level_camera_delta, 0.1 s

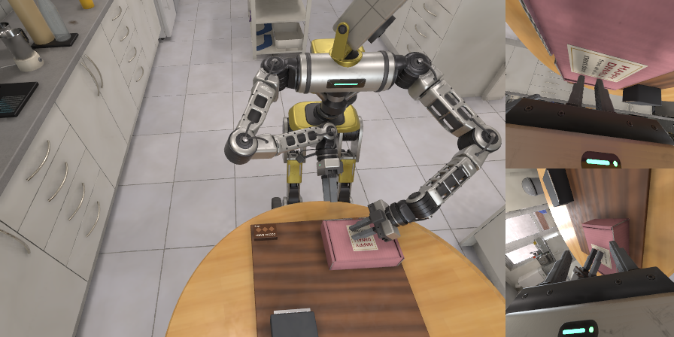R 219 788 512, 4 58 -82, -2 82 57, 70. L 295 857 427, -72 69 -4, 5 -1 -100, 20. Base. Camera 1702, -3 78 63, 100 3 0

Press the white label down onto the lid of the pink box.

R501501499500500500500 L500513504499500500500 B500500500
